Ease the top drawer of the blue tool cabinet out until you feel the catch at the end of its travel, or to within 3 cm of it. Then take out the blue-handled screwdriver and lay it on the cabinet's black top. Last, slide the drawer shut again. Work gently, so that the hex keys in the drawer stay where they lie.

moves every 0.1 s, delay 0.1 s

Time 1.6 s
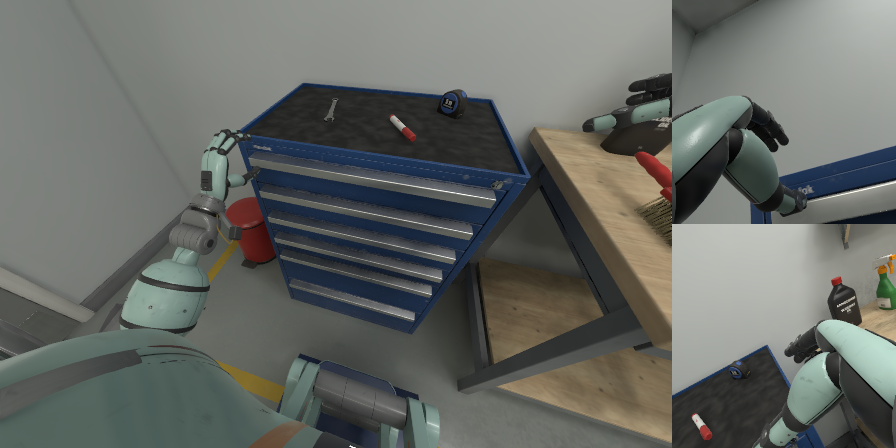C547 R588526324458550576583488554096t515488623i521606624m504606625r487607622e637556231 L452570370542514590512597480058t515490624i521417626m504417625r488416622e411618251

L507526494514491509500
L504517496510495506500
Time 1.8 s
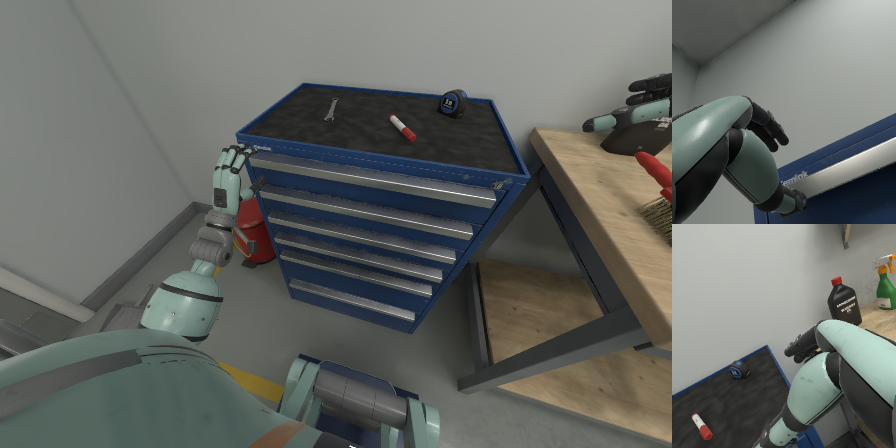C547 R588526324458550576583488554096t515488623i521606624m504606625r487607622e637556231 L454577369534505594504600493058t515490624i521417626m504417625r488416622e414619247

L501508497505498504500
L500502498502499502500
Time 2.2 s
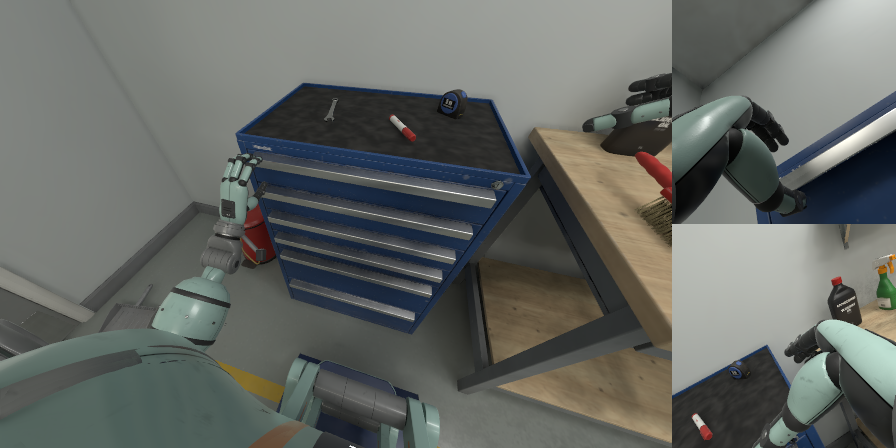C547 R588526324458550576583488554096t515488623i521606624m504606625r487607622e637556231 L455580369530500595499600500058t515490624i521417626m504417625r488416622e417620246

L499499499
R499499499
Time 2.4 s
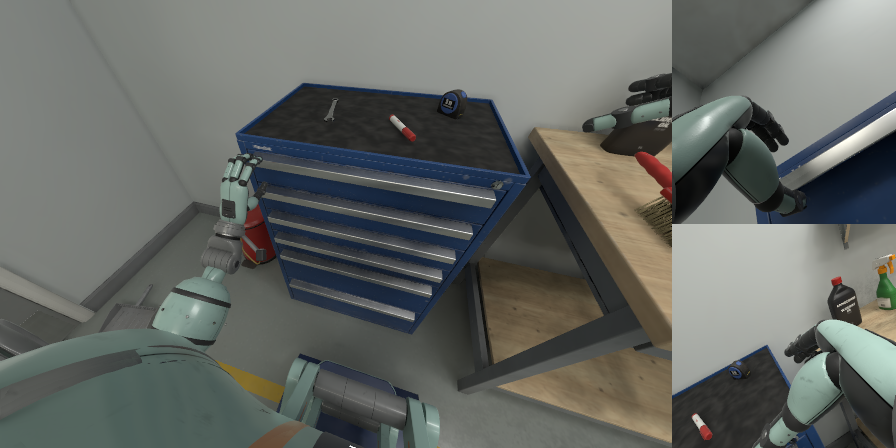C547 R588526324458550576583488554096t515488623i521606624m504606625r487607622e637556231 L455580369530500595499600500058t515490624i521417626m504417625r488416622e417620246

hold
L498499498
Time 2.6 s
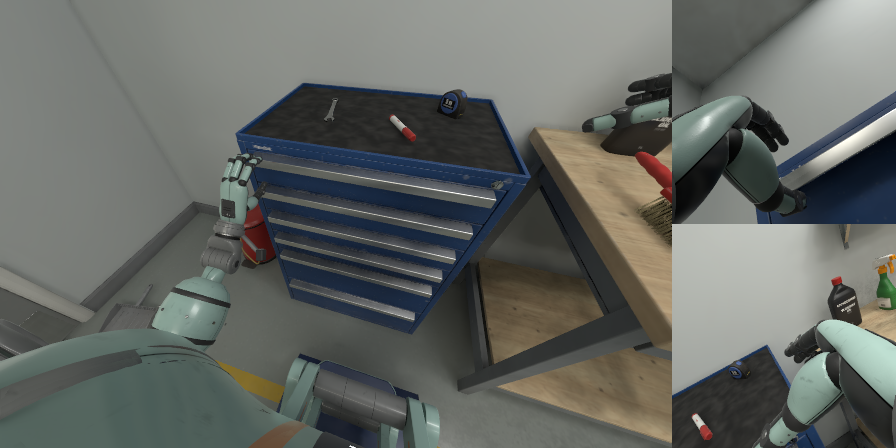C547 R588526324458550576583488554096t515488623i521606624m504606625r487607622e637556231 L454580369530500595500600500058t515490624i521417626m504417625r488416622e416620246

hold
hold
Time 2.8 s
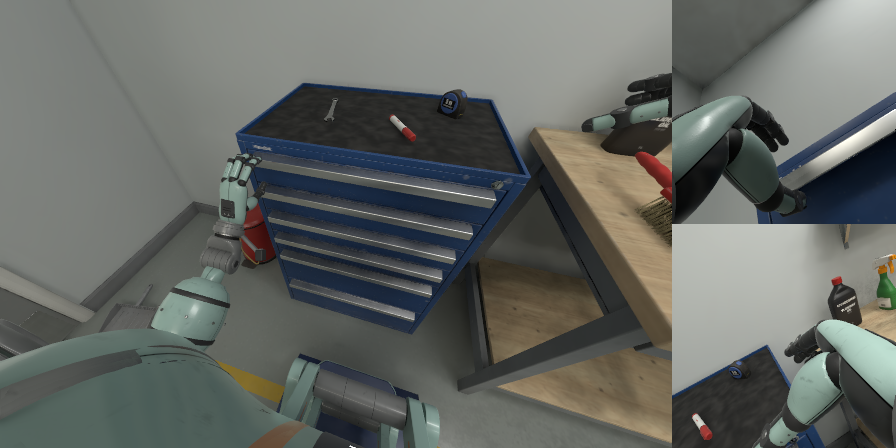C547 R588526324458550576583488554096t515488623i521606624m504606625r487607622e637556231 L454580369530500595500600500058t515490624i521417626m504417625r488416622e416620246

hold
L500499501t500496500i500503500m500504500r500504500
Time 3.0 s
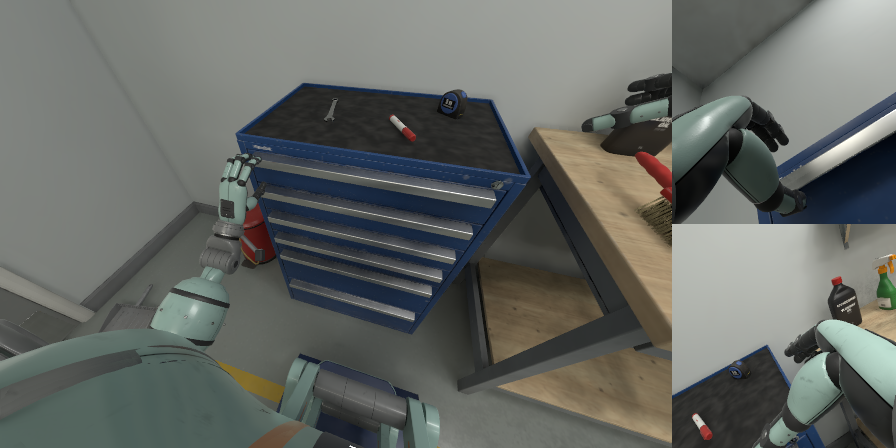C547 R588526324458550576583488554096t515488623i521606624m504606625r487607622e637556231 L454580369530500595500600500058t515490624i521417626m504417625r488416622e416620246

L501499503t500495500i500505500m500505500r500505500
L503499508t500495500m500505500r500505500
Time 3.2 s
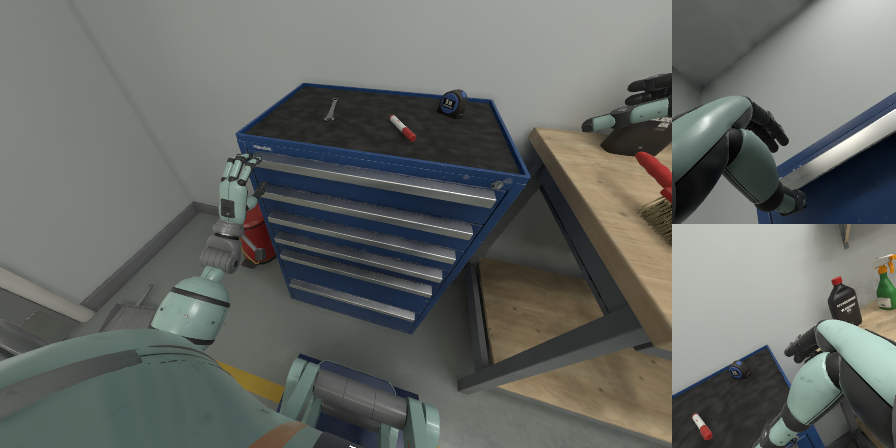C547 R588526324458550576583488554096t515488623i521606624m504606625r487607622e637556231 L454580369530500595500600500055t515488624i521418626m504419625r488418622e416620246

L504500511t500496500i500505500m500505500r500505500
L504499514t500496500i500505500m500505500r500505500
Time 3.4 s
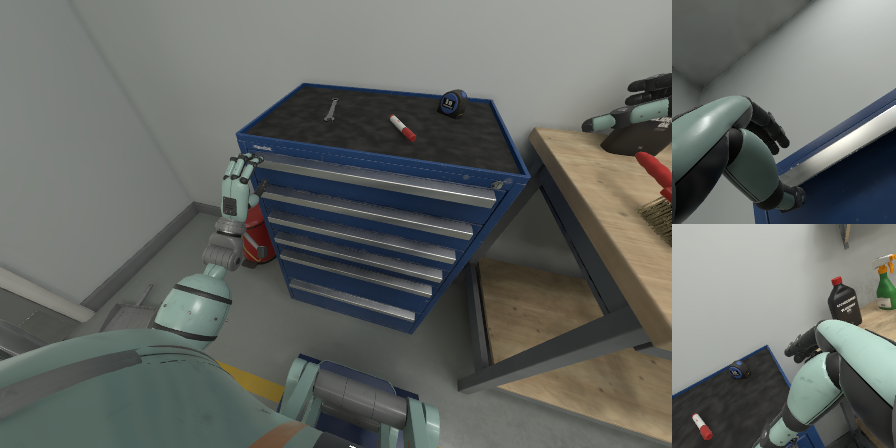C547 R588526324458550576583488554096t515488623i521606624m504606625r487607622e637556231 L455580371530500595500600500049t515485624i521421626m504422625r488421622e417620248

L504499515t500496500i500506500m500505500r500505500
L504499515t500496500i500506500m500505500r500505500
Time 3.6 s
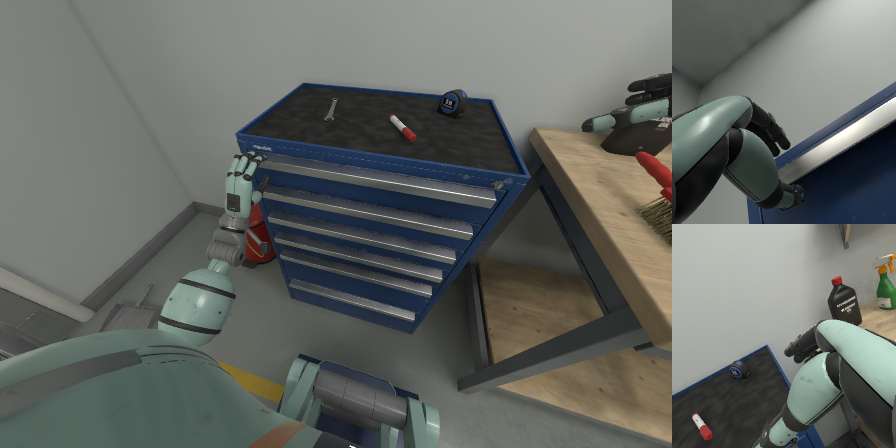C547 R588526324458550576583488554096t515488623i521606624m504606625r487607622e637556231 L456580375530500595500600500043t515483624i521425626m504425625r488424622e418620251

L504500513t500496500i500506500m500505500r500505500
L503499509t500496500i500506500m500505500r500505500
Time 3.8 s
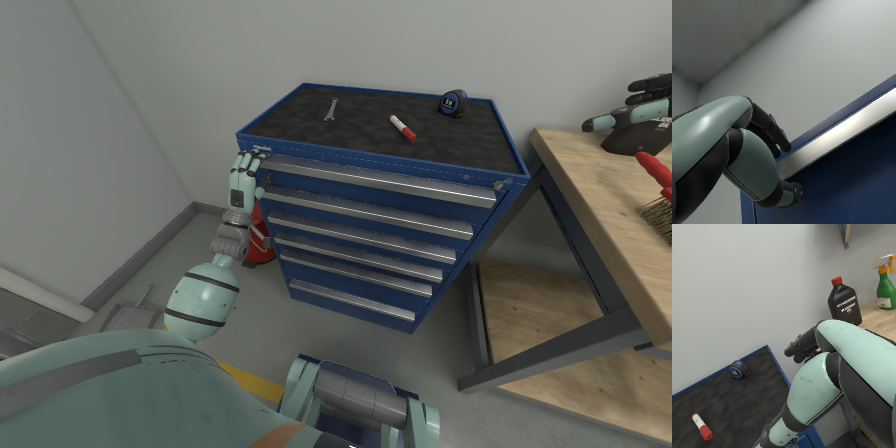C547 R588526324458550576583488554096t515488623i521606624m504606625r487607622e637556231 L457580378530500595500600500038t515481624i521428626m504428625r488427622e419620254

L501499505t500496500i500506500m500505500r500505500
Lt500495500i500506500m500505500r500505500
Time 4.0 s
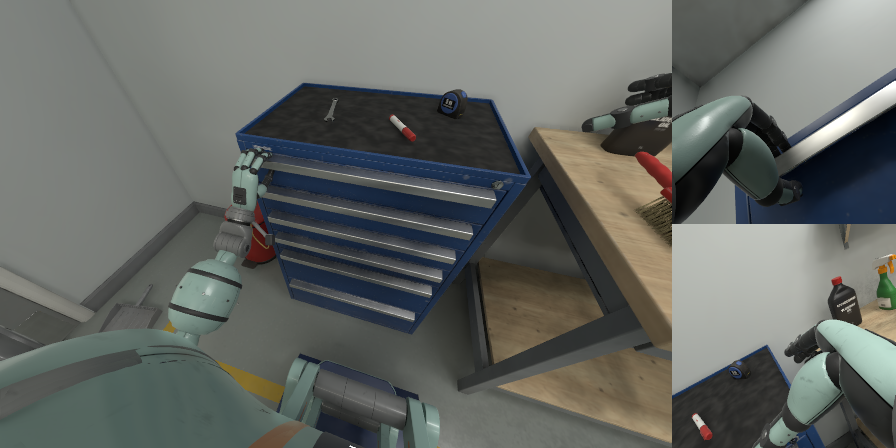C547 R588526324458550576583488554096t515488623i521606624m504606625r487607622e637556231 L458580380530500595500600500032t515478624i521432626m504431625r488431622e419620257

Lt500495500i500506500m500505500r500505500
Lt500495500i500502500m500505500r500505500
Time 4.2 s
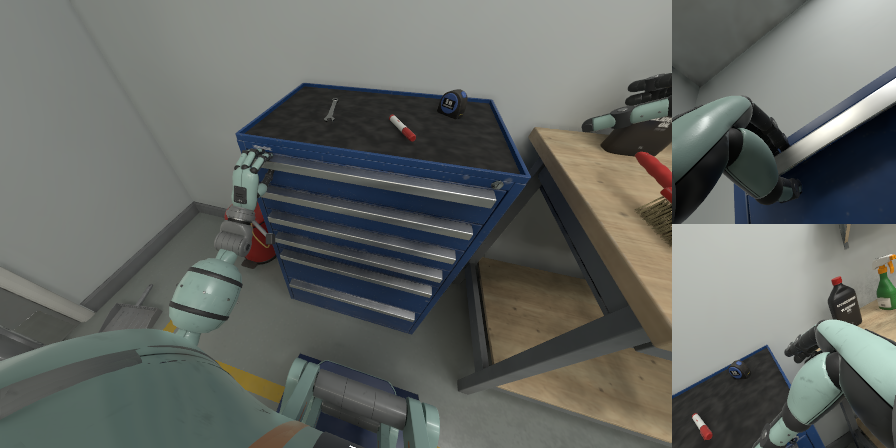C547 R588526324458550576583488554096t515488623i521606624m504606625r487607622e637556231 L458580380530500595500600500026t515476625i521435626m504434625r488434622e419620257

Lt499495500i500501499m500506500r500505500
Lt499495500m500500499r500503500
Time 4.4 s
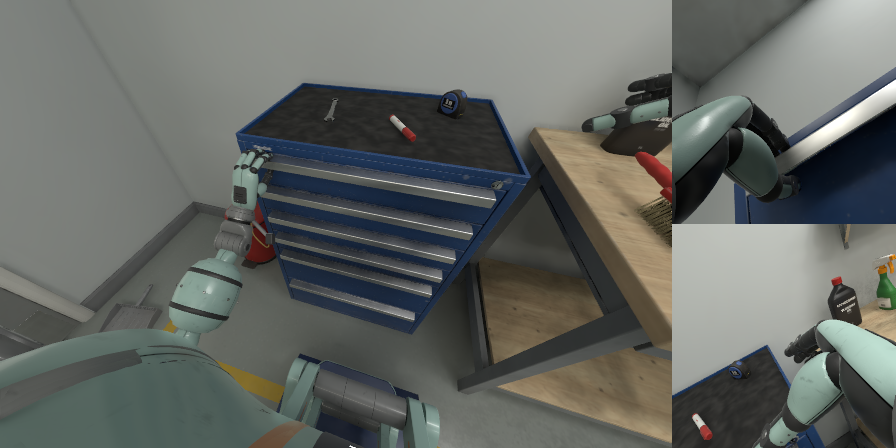C547 R588526324458550576583488554096t515488623i521606624m504606625r487607622e637556231 L458580380530500595500600500022t516473625i521436626m504436626r488436622e419620258

Lt500495500r500500499
Lt500495500m500499499r500499499
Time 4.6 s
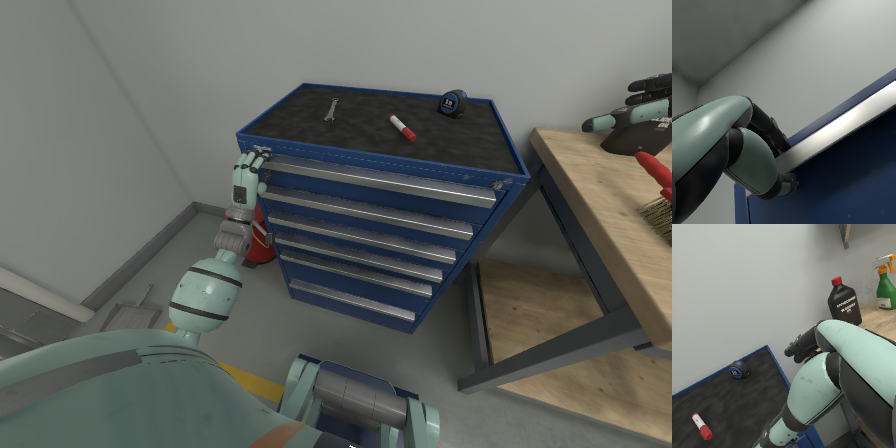C547 R588526324458550576583488554096t515488623i521606624m504606625r487607622e637556231 L458580380530500595500600500019t515470625i521436625m504436626r488437622e419620258

Lt500495500
Lt501492497i500505498m500503499r500502500
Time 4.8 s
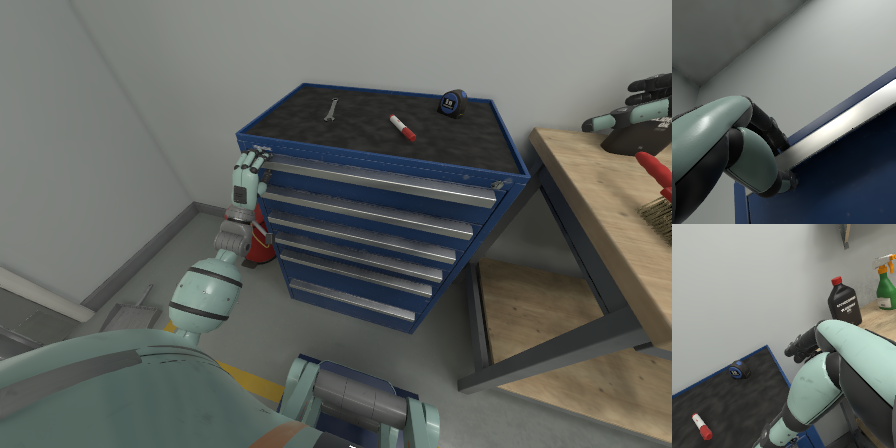C547 R588526324458550576583488554096t515488623i521606624m504606625r487607622e637556231 L458580380530500595499600500018t515468625i521435625m504435625r487435621e419620258

Lt503476490i499515495m500509497r500504499
Lt505462480i499524491m500514495r501507498
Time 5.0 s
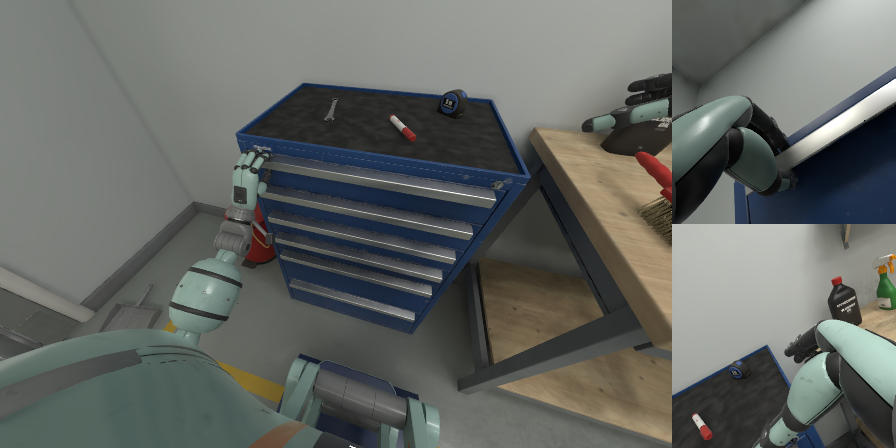C547 R588526324458550576583488554096t515488623i521606624m504606625r487607622e637556231 L458580380530500595499600500016t515466624i521436625m504435625r487435622e419620257

Lt505461478i499526489m501514494r501508497
hold
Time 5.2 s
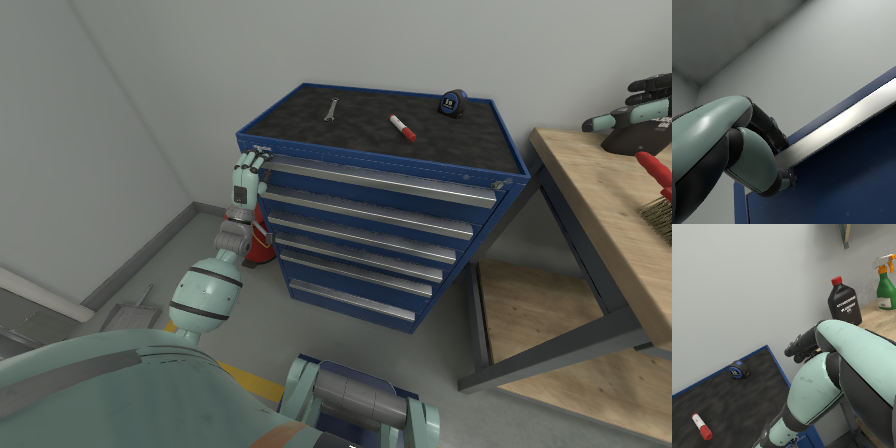C547 R588526324458550576583488554096t515488623i521606624m504606625r487607622e637556231 L458580380530500595499600501012t515464623i521437625m504437625r488436621e419620258

Lm501513494
L499499497r500506498
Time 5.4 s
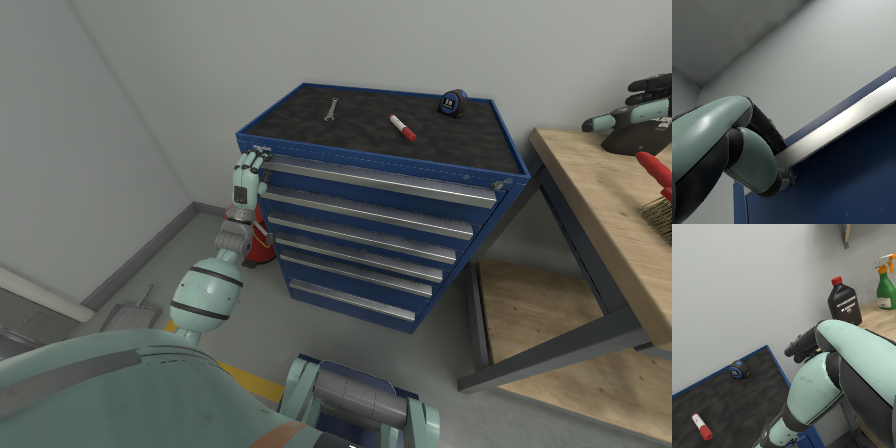C547 R588526324458550576583488554096t515488623i521606624m504606625r487607622e637556231 L458580380530499595499600501012t515464623i518437624m505437625r488437621e419620258

L498499495
L497499491498500499500
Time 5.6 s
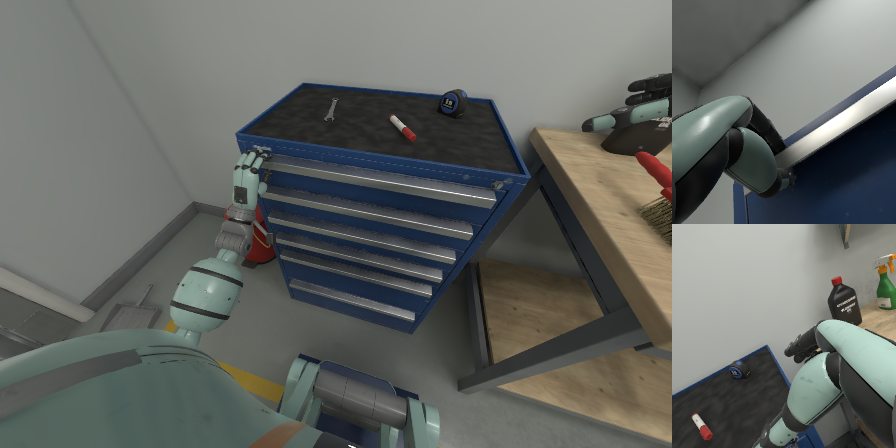C547 R588526324458550576583488554096t515488623i521606624m504606625r487607622e637556231 L458580380530499595499600502012t515464623i517437624m504437624r487437621e420620258

L495499486
L493499479
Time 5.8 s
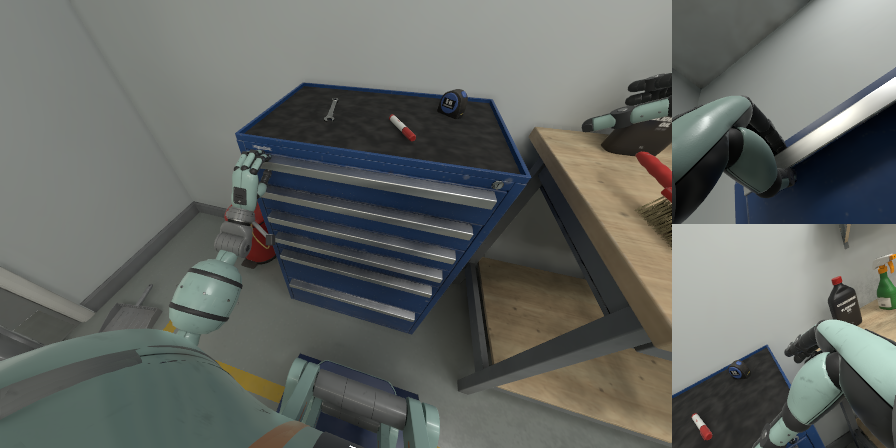C547 R588526324458550576583488554096t515488623i521606624m504606625r487607622e636556230 L458580379530499595500600502012t515464623i517437624m504437625r487437621e419620257

L491499473
L489499467
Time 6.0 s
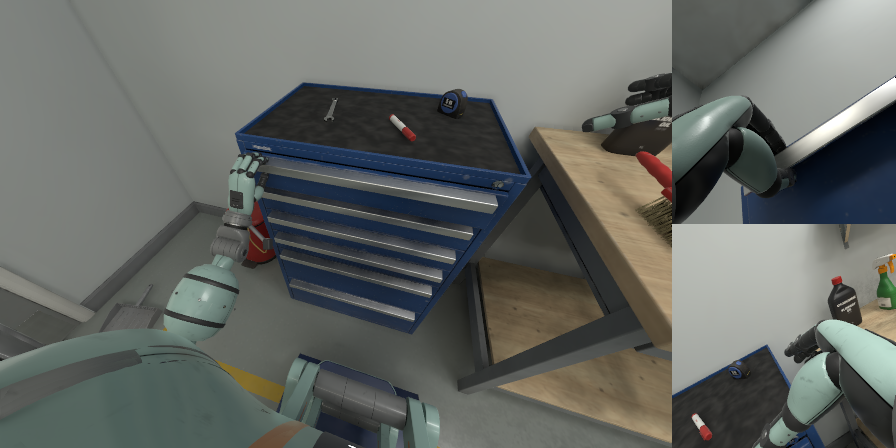C547 R588526324458550576583488554096t515488623i521606624m504606625r487607622e636556230 L456580375530499595500600502012t515464623i517437624m504437624r487437621e418620253

L488500463
L487500458
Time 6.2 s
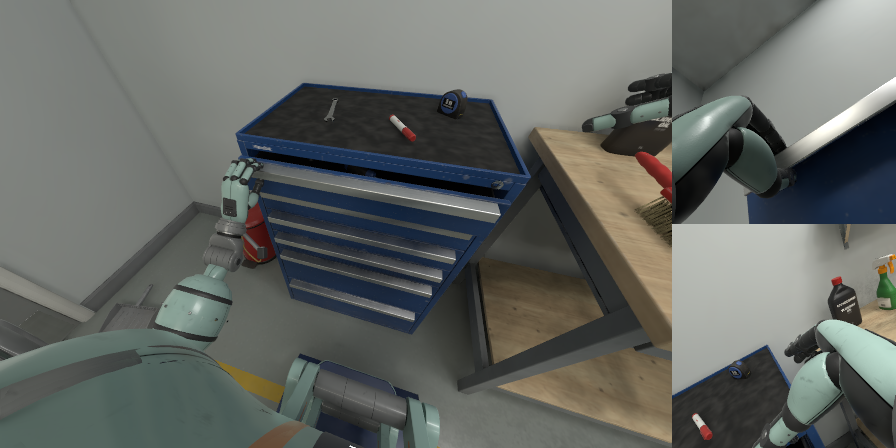C547 R588526324458550576583488554096t515488623i521606624m504606625r487607622e637556231 L454580368530499595500600502012t515464623i517438624m504437624r487437621e417620247

L486500455
L485500453
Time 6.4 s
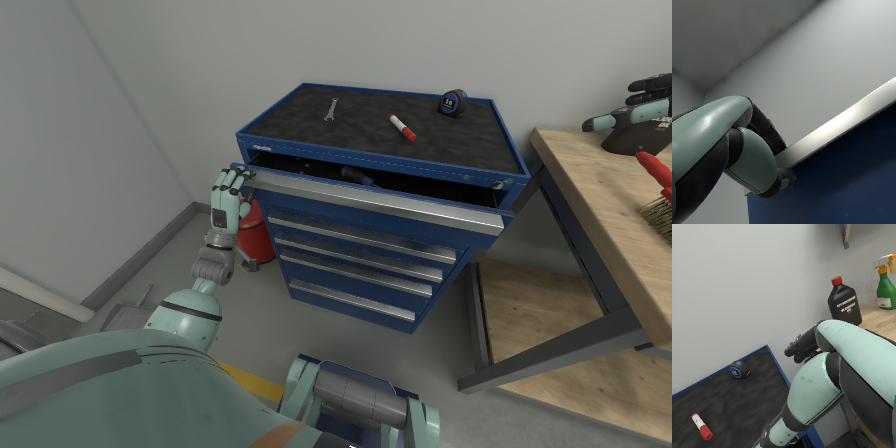C547 R588526324458550576583488554096t515488623i521606624m504606625r487607622e637556231 L451580359530499595500600502012t515464623i517437624m504437624r487437621e414619238

L485500452t505463480
L486500453
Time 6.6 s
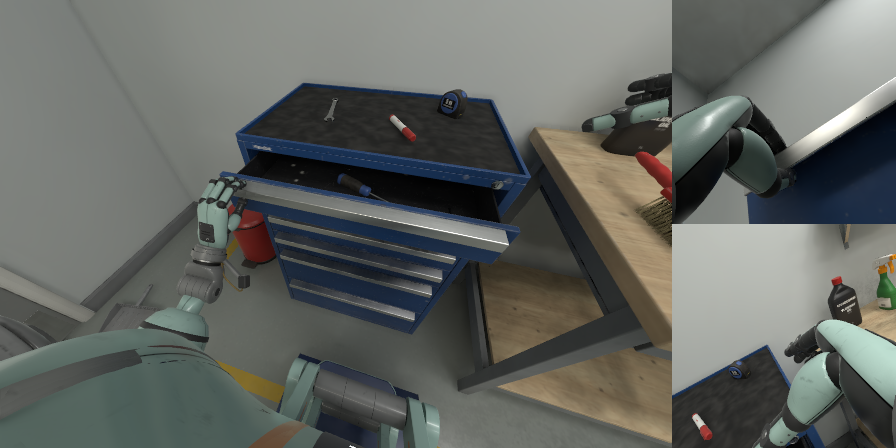C547 R588526324458550576583488554096t515488623i521606624m504606625r487607622e637556231 L448580350530499595500600502012t515464623i517437624m504437624r487437621e412616228

L486500454
L486500453
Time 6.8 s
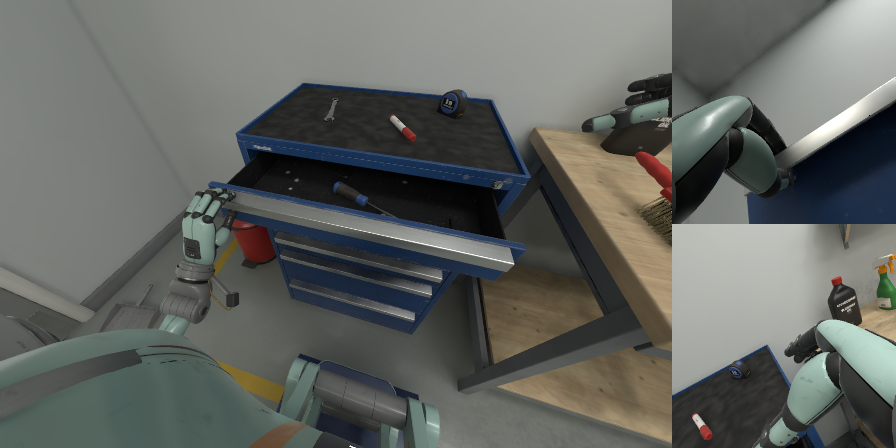C547 R588526324458550576583488554096t515488623i521606624m504606625r487607622e637556231 L445580340530499595500600502012t514464623i517437624m504437624r487437621e410612218

L486500453
L485500452
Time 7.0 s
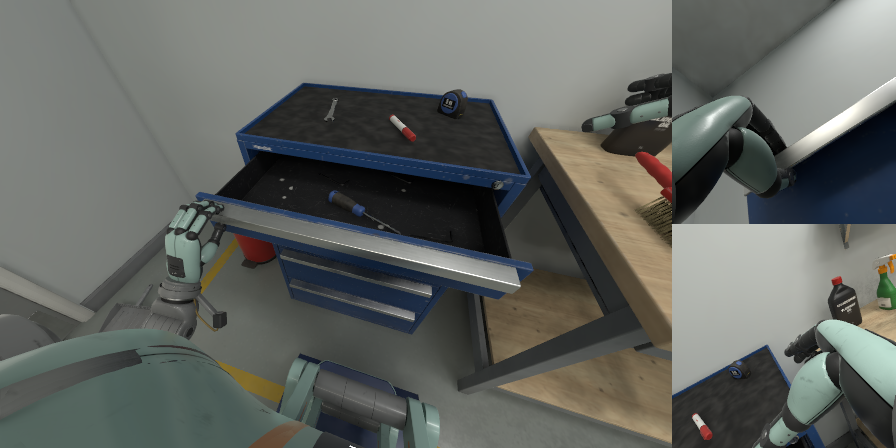C547 R588526324458550576583488554096t515488623i521606624m504606625r487607622e637556231 L442580330530499595500600501012t514464623i517438624m504437624r487437621e409606208

L485501453
L486501455
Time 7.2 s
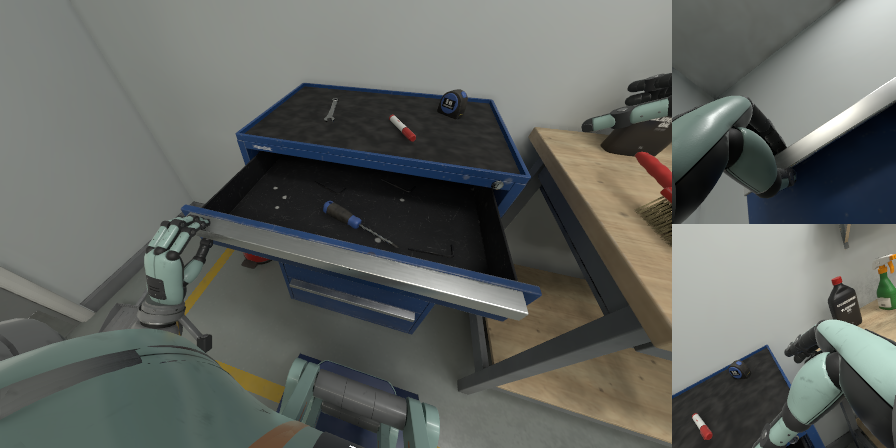C547 R588526324458550576583488554096t515488623i521606624m504606625r487607622e637556231 L439580320530499595500600501012t514464623i517438624m504437624r487437621e408599198

L487501457
L488501461
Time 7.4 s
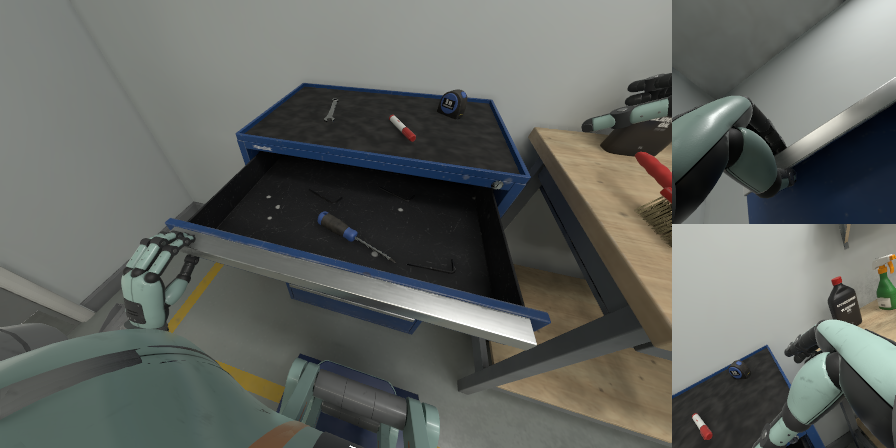C547 R588526324458550576583488554096t515488623i521606624m504606625r487607622e637556231 L436580311530499595500600502012t514464623i517437624m504437624r487437621e408590189

L489501466t504463480i503526489
L491501473e517488484
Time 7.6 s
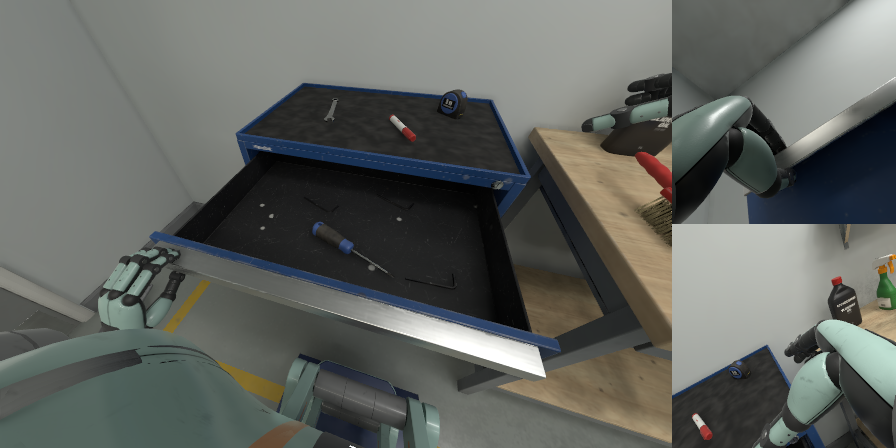C547 R588526324458550576583488554096t515488623i521606624m504606625r487607622e637556231 L433580303530499595500600502012t514464623i517438624m504437624r487437621e408582182

L493501479e532501486
L496501485e530507492
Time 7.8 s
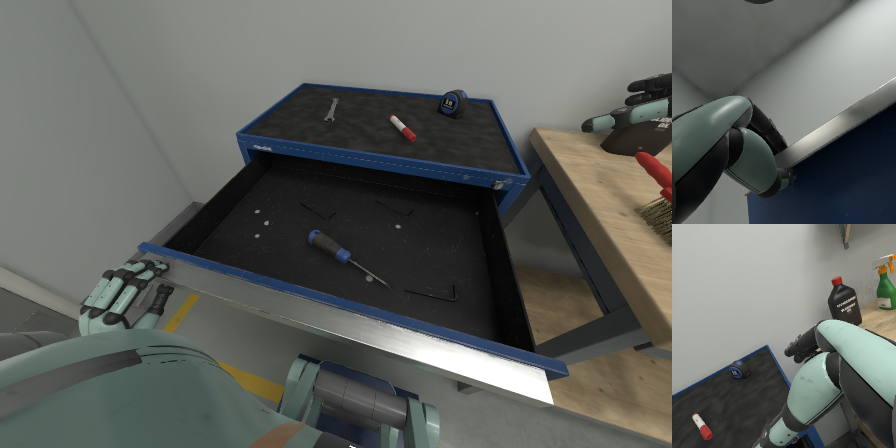C547 R588526324458550576583488554096t515488623i521606624m504606625r487607622e637556231 L432580298530498595500600502012t514464623i519437624m504437624r487437621e412578178

L498501490e517506497
L499501495498501500500e506506501
